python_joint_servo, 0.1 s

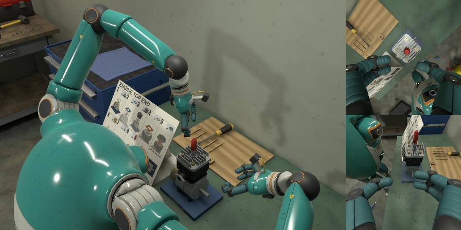R joints 1 92 21 112 -31 80 -161, 317 -285 298, -6 83 -55, 100 7 -1, 40, tips 0 -29 129, 12 28 130, -12 28 131. L joints 155 39 -107 106 -46 59 -60, 354 -61 341, 17 -12 -98, -76 -65 -5, 49, tips 0 34 131, 12 -32 132, -12 -32 132. Torso joints 470. Base. Camera -235 -659 1017, 52 61 -60, 76 -65 0
right.servo_j([0.015, 1.602, 0.364, 1.949, -0.548, 1.393, -2.817])
right.gripper.move(0.040)
right.move_thumb(0.000, -0.029, 0.129)
right.move_index(0.012, 0.028, 0.130)
right.move_middle(-0.012, 0.028, 0.131)
left.servo_j([2.707, 0.687, -1.876, 1.852, -0.802, 1.026, -1.041])
left.gripper.move(0.049)
left.move_thumb(0.000, 0.034, 0.131)
left.move_index(0.012, -0.032, 0.132)
left.move_middle(-0.012, -0.032, 0.132)
torso.move(0.470)
base.move(0.000, 0.000, 0.000)

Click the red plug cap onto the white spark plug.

right.servo_j([0.036, 1.571, 0.378, 1.924, -0.571, 1.447, -2.800])
right.move_index(0.012, 0.029, 0.130)
left.servo_j([2.698, 0.869, -1.810, 2.020, -0.922, 1.028, -0.892])
left.gripper.move(0.050)
left.move_thumb(0.000, 0.035, 0.132)
left.move_index(0.012, -0.033, 0.133)
left.move_middle(-0.012, -0.033, 0.132)
